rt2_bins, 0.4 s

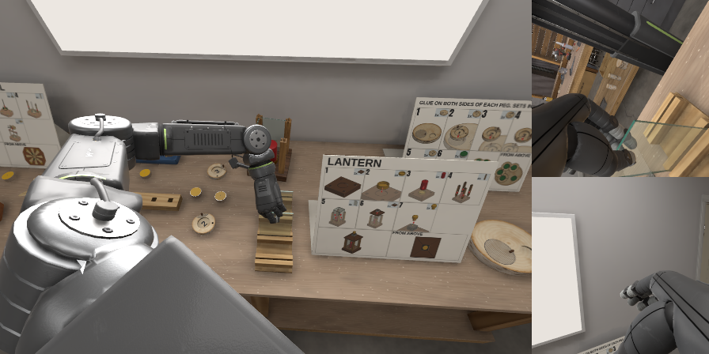R 509 -216 745, 37 69 -62, 92 -19 33, 81, tips 13 -10 103, 18 89 104, 3 89 105, -11 90 102, -24 88 86. L 383 235 146, 23 -33 -92, 82 57 0, 0, tips 13 -33 105, 21 -45 106, 5 -45 105, -8 -34 53, -18 -33 48. Base. Head 39 51. Camera 113 48 705, 49 39 -78, 62 -78 0

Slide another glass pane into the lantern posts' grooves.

0 128 128 128 128 128 128 0 128 128 128 128 128 128 128 128 128 128 128 128 128 128 128 129 128 155 128 128 130 254 128 128 128 128 128 128 128 128 128 128 128 127 128 128 127 128 128 128 128 128
